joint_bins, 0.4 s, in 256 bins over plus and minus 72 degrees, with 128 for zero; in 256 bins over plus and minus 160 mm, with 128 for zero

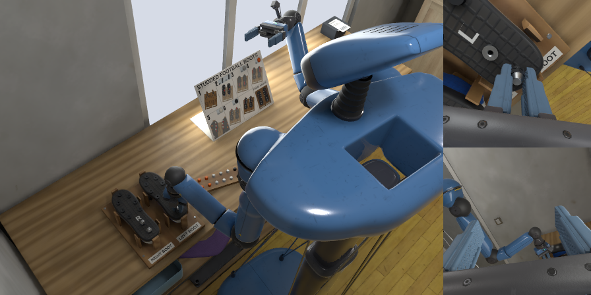R joints 17 47 80 117 -110 148, 564 -167 1445, -26 96 13, 93 29 -24, 94. L joints 17 -5 110 0 -105 111, 389 309 933, 0 0 -100, -79 -62 0, 17. Torso joints 809. Base. Camera -356 684 2388, 49 -38 -79, -57 -82 4

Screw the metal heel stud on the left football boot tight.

128 128 128 128 128 128 255 128 128 128 128 128 46 34 128 128 128 128
